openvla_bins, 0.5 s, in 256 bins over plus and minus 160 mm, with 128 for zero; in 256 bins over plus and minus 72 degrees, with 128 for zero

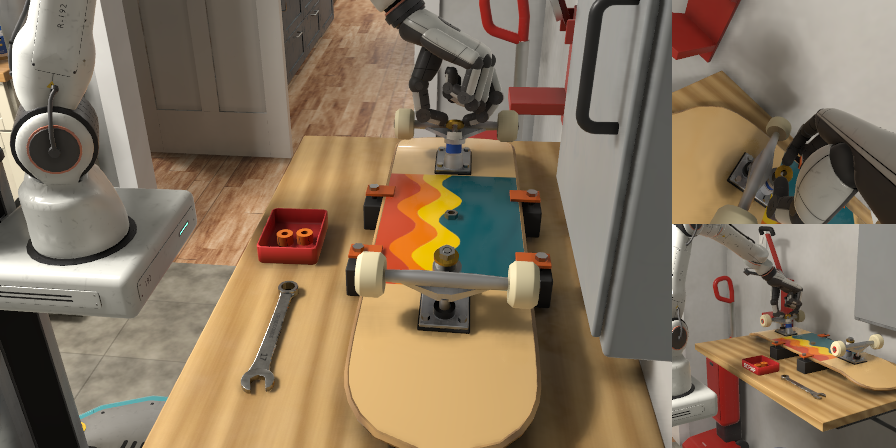R 194 -155 1156, 3 94 34, 98 3 -18, 10, tips 25 44 154, 25 87 156, 9 64 89, -14 60 80, -31 59 72. Base. Camera 573, -4 -87 -50

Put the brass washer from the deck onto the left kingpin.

128 115 124 128 128 128 0 128 127 129 128 129 129 128 128 130 128 128 129 128 127 129 128 128 128
